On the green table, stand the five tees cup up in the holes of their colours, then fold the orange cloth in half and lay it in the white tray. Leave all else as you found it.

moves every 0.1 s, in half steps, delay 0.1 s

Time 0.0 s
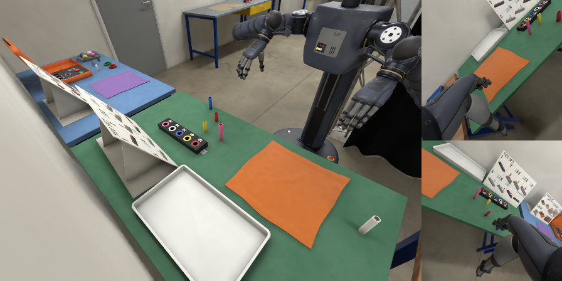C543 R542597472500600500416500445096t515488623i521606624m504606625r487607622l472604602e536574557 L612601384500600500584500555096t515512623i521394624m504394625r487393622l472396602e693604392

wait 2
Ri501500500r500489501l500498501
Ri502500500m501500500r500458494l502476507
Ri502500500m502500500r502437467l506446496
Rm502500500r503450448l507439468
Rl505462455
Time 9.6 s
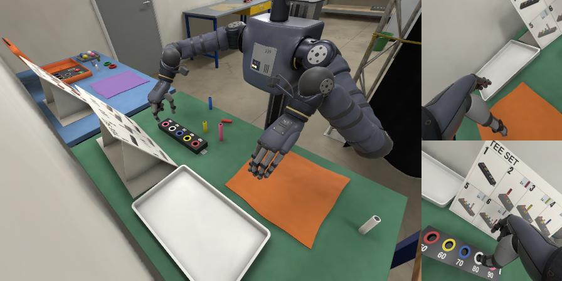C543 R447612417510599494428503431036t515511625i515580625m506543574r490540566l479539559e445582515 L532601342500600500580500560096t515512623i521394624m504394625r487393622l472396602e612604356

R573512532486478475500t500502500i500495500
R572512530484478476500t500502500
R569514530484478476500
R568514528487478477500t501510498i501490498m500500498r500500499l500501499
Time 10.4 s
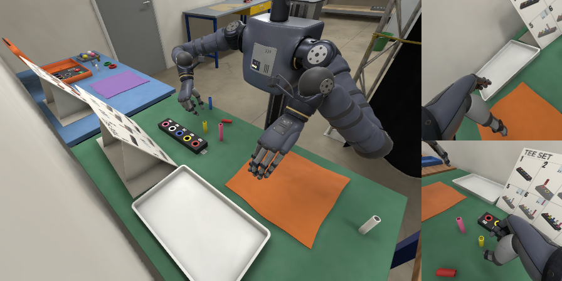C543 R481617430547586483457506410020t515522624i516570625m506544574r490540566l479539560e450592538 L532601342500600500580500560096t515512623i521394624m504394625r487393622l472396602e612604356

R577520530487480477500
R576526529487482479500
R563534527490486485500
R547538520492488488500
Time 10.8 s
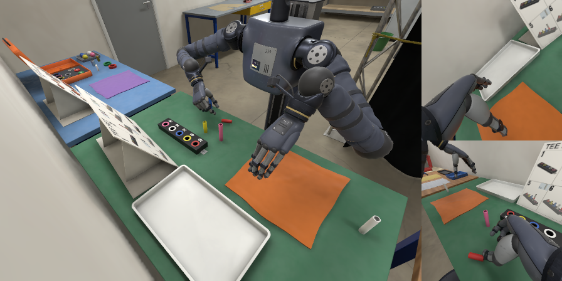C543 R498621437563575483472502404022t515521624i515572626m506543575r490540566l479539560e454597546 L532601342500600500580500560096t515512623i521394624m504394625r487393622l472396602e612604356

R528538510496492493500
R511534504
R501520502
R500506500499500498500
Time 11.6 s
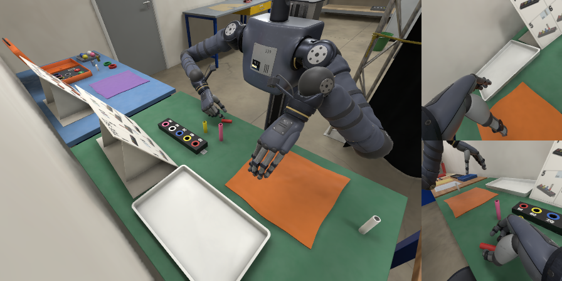C543 R506630440569570484478500402022t515521624i515572626m506543575r490540566l479539560e458602549 L532601342500600500580500560096t515512623i521394624m504394625r487393622l472396602e612604356

R502534499
R502534499
R502530499
R500522500
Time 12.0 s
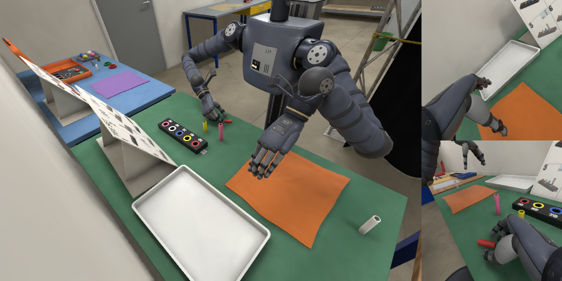C543 R506637440569570484478500402022t515521624i515572626m506543575r490540566l479539560e459605550 L532601342500600500580500560096t515512623i521394624m504394625r487393622l472396602e612604356

R500512500
hold
Rt499500500
hold
Rt499504500i500496500
Rt499512500i500488500
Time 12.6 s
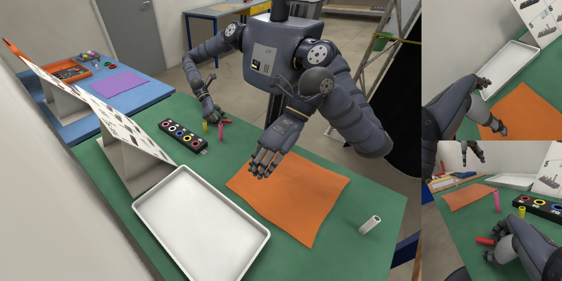C543 R506639440569570484478500402022t516521624i515572626m506543575r490540566l479539560e460606550 L532601342500600500580500560096t515512623i521394624m504394625r487393622l472396602e612604356

Ri500487500
Rt499512500
Rt499504500i500492499
Rt499504500
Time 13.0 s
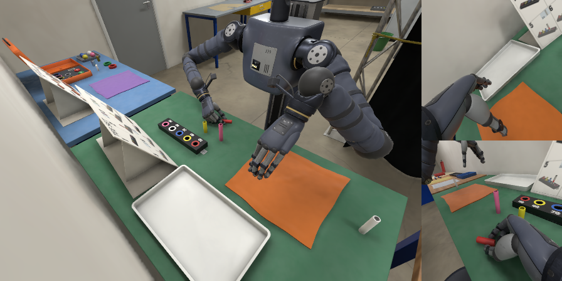C543 R506639439569570484478499403006t516532625i515563626m506543575r490540566l479539560e460606549 L532601342500600500580500560096t515512623i521394624m504394625r487393622l472396602e612604356

Rt499504498i501492498m500500499r500500499l500500499
Rt500511496i502485495m500500497r500500497l500500498
Rt501516494i504480493l501500497
Rm500500497r500500497
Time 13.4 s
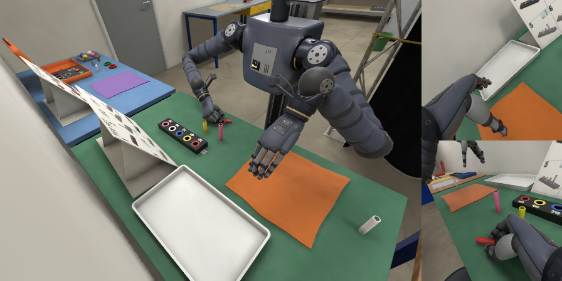C543 R506639439569570484478499403003t516534624i515560626m506543573r490540565l479539558e460606549 L532601342500600500580500560096t515512623i521394624m504394625r487393622l472396602e612604356

Rt501518493i503480492m500500497r500500497l501501497
Rm500500497r500500497
Ri503480492m500500497r500500497l500500498
R498500501t502518494m500500497r500500497l500500498
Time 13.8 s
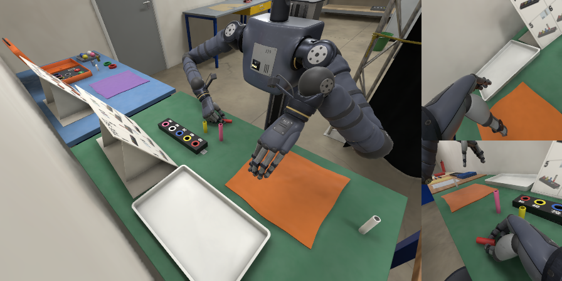C543 R506639439569570484478499402002t516534624i516559626m506544569r490540561l479540555e460606549 L532601342500600500580500560096t515512623i521394624m504394625r487393622l472396602e612604356

R500484503
R500464500t500512496i499485494m500500497r500501497l500501498
R496446495t501507498i498490497m500500497l500501498
R494432490501498502500m500500497
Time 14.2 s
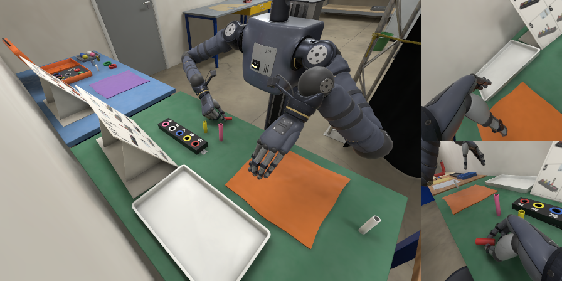C543 R506634440569571484478500403003t515534624i517559626m506544566r490540558l479540553e459605549 L532601342500600500580500560096t515512623i521394624m504394625r487393622l472396602e612604356

R490430482504498510500t503510497i501490497m500501498r499501499l500501499
R485432474504500520500
R482444471505500527500t502509498i501491497m500501499r500501499l500501499
R485456471507500532500r500502499
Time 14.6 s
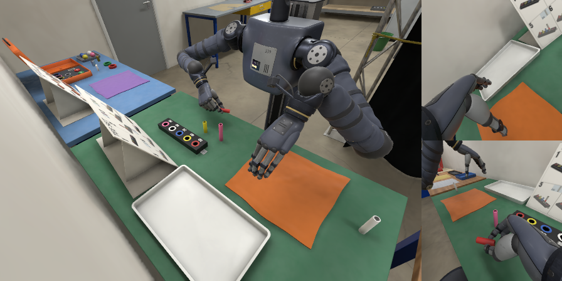C543 R502619435561578486478500402004t517533624i516559626m506545563r490541557l478541551e454600542 L532601342500600500580500560096t515512623i521394624m504394625r487393622l472396602e612604356

R486468472508500533500
R485474474508500533500t500509497
R485476474508500533500
R487478474508500536500
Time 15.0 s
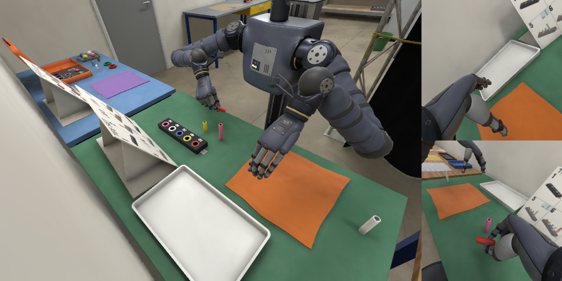C543 R498613429540591491478500402004t517533624i516559626m506545563r490543556l478542551e448594528 L532601342500600500580500560096t515512623i521394624m504394625r487393622l472396602e612604356

R487482474508500536500
R487484474508500536500
R487486474506500534500
R487488474508500533500
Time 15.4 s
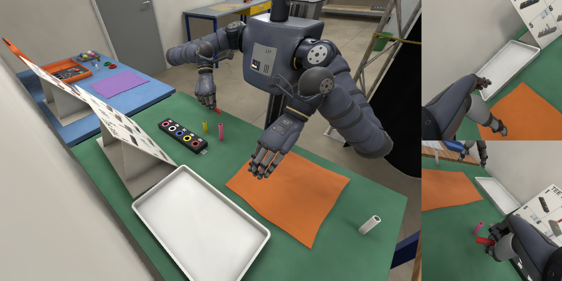C543 R494609423513599497478500402004t516533624i516559626m506545563r490543556l478542551e446587512 L532601342500600500580500560096t515512623i521394624m504394625r487393622l472396602e612604356

R487490474509500535500
R486490472508500536500
R486492472506500534500
R485496474508500533500
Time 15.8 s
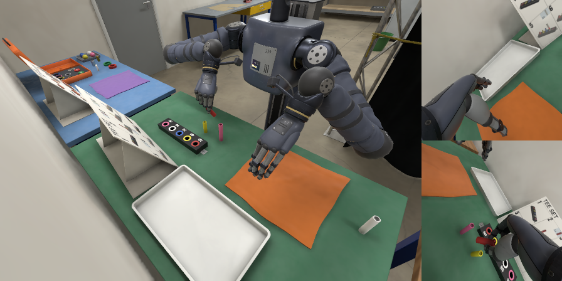C543 R490607417487599503478500402004t516533624i516559626m506545563r490543556l478542551e446579499 L532601342500600500580500560096t515512623i521394624m504394625r487393622l472396602e612604356

R485498474509500535500
R485500471508500536500
R485504468506500534500
R484506469506500534500
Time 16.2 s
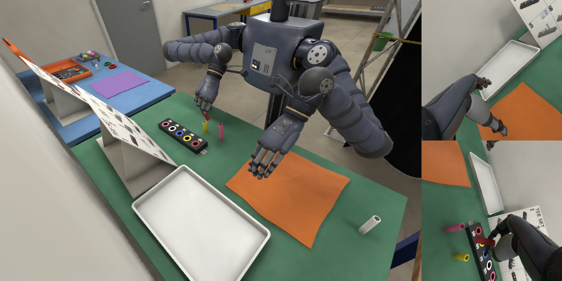C543 R485607411461592509478500402004t516533624i516559626m506545563r490543556l478542551e450571487 L532601342500600500580500560096t515512623i521394624m504394625r487393622l472396602e612604356

R481508469506500534500e521460457
R480514465508500533500e524452455 Le500500500
R474522459508500533500
R473532457505498530500t501510497i502490496
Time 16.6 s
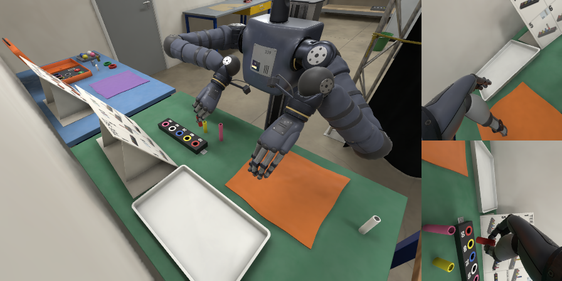C543 R480609404439578514478500403004t516533624i516559626m506545563r490543556l478542551e455563477 L532601342500600500580500560096t515512623i521394624m504394625r487393622l472396602e612605356

R478546466505498517500t501512497i502488496
R482554476t501514496i503486495
R489550488t501516495i503484495
R497536497t501514496i502486495
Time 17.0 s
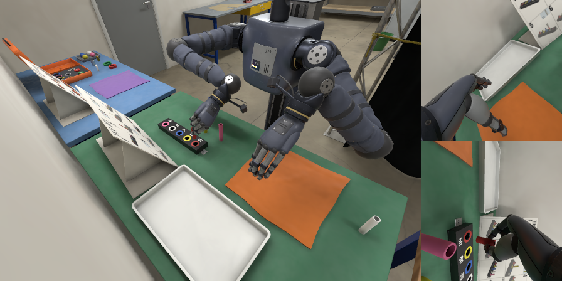C543 R475619397431570516478501402004t517534624i517560626m506545563r490543556l478542551e459565470 L532601342500600500580500560096t515512623i521394624m504394625r487393622l472396602e612604356

R500518500t501511497i501488496
R501506502t500508498i500491497
hold
hold
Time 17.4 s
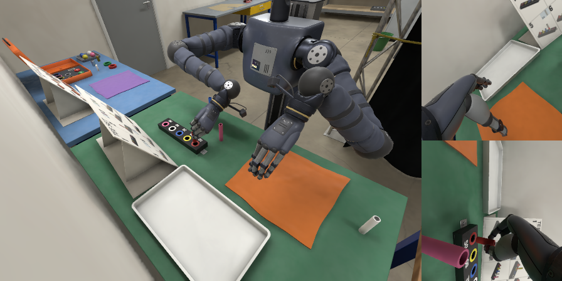C543 R475622397431571515479500402004t516533624i516559626m506545563r490543556l478542551e459568470 L532601342500600500580500560096t515512623i521394624m504394625r487393622l472396602e612604356

Rt501509497
R500504500
R500508500
R500510500
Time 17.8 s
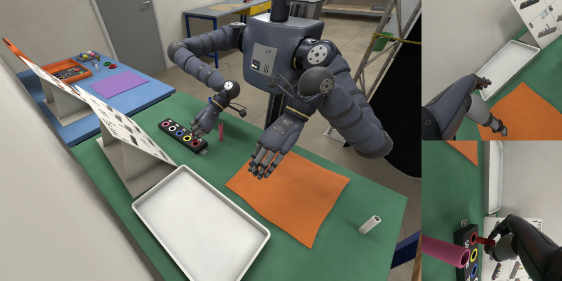C543 R475623397431571515479500402004t516533624i516559626m507545562r490543556l478542551e459568470 L532601342500600500580500560096t515512623i521394624m504394625r487393622l472396602e612604356

R501512502499500498500
R501512502
R500510500
R500510500
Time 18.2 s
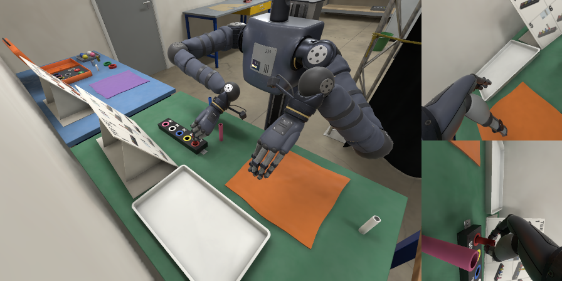C543 R475626397431571515478500402004t517533624i516559626m507545562r490543556l478542551e459569470 L532601342500600500580500560096t515512623i521394624m504394625r487393622l472396602e612604356

R500512500
R500512500
R500510500
R500510500
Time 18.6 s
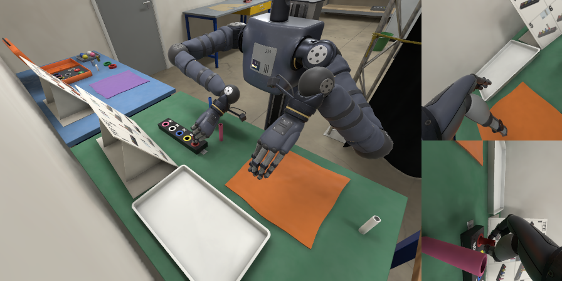C543 R475628397431571515479500402004t517533624i516559626m506545562r490543556l478542551e459571469 L532601342500600500580500560096t515512623i521394624m504394625r487393622l472396602e612604356

R500510500
R500510500e502510499
R501508502e502510499
R501504502e502506499
